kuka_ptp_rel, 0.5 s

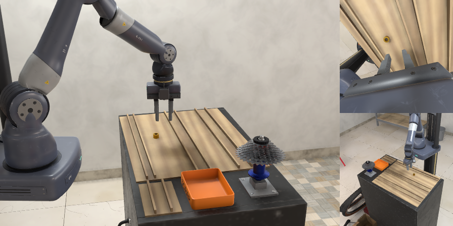R joints -35 38 88 0 54 119, 430 259 98, -1 -1 -100, 99 11 -1, 34. Torso joints 583. Base. Camera 508 -1065 624, -4 93 -36, 100 4 -1

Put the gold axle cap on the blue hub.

PTP_REL {A1 -5.71, A2 4.05, A3 2.43, A4 -0.37, A5 -6.77, A6 -1.02}
